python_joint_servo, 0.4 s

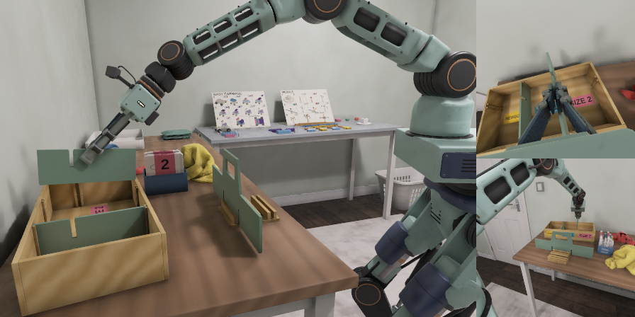R joints -14 57 -3 59 40 24 -50, 836 241 173, 61 37 -70, 52 -85 1, 5. Torso joints 351. Base. Camera 424 890 328, 13 -96 -24, -99 -13 -2
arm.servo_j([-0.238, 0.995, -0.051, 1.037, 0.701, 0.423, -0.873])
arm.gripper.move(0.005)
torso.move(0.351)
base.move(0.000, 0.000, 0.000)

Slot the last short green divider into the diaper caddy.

arm.servo_j([-0.240, 1.025, -0.052, 1.020, 0.697, 0.422, -0.867])
arm.gripper.move(0.000)
